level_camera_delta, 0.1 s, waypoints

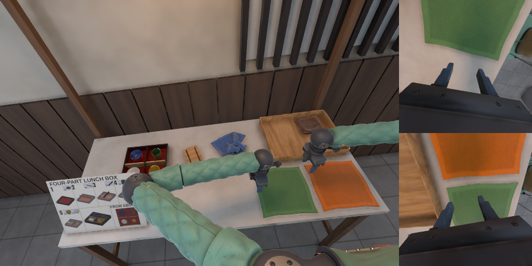R 444 952 594, 0 100 0, 19 0 -98, 57. L 182 964 511, 0 100 0, 6 0 -100, 55. Base. Camera 1878, -8 74 67, 99 10 0

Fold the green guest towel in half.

R474548454500514500500 L550542511502500500500 B500499500
